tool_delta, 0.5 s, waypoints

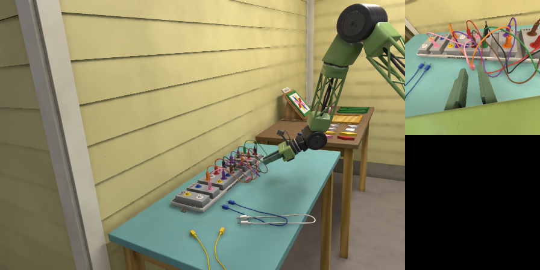R 234 481 1255, -87 46 19, 21 -2 98, 22. Base. Camera 1400, -2 26 97, 100 8 0

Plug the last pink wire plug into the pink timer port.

R483499514504503500500 B500500500
